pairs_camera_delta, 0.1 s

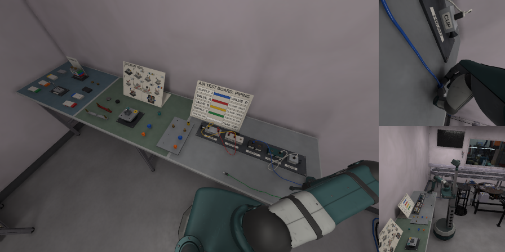R 750 393 872, 44 74 52, 55 -67 49, 3, tips 17 34 107, 18 59 108, 6 44 74. Base. Head 18 55. Camera 1799, 0 -58 -82

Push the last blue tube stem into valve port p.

position x=+0 y=+2 z=+1 rotation rx=-0.2 ry=-0.1 rz=+0.0 grip=-2 thumb thumb_x=+3 thumb_y=+17 thumb_z=-11 index index_x=+4 index_y=-16 index_z=-11 middle middle_x=+0 middle_y=+0 middle_z=-3 | base forward=+0 left=+0 turn_left=+0.0
